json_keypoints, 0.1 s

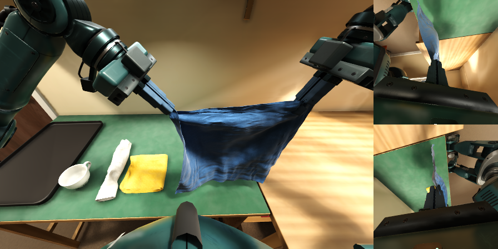R 347 -235 1161, -2 30 -95, -100 -3 1, 2. L 351 43 1160, 0 -65 -76, 94 -26 22, 2. Base. Head 0 40. Camera 114 0 1310, 77 0 -64, 0 -100 0
{"right": {"points": [349.1, -271.8, 1275.7, 358.1, -235.1, 1161.3, 336.3, -235.7, 1161.4]}, "left": {"points": [351.8, 121.0, 1251.0, 361.7, 39.8, 1162.5, 341.3, 45.5, 1157.6]}, "base": [0.0, 0.0, 0.000], "head": [0.000, 0.697]}

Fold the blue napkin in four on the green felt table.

{"right": {"points": [348.1, -270.7, 1276.0, 358.3, -235.0, 1161.3, 334.1, -235.6, 1161.5]}, "left": {"points": [349.1, 116.7, 1255.3, 359.2, 39.5, 1163.4, 341.4, 46.8, 1157.5]}, "base": [0.0, -0.1, 0.000]}
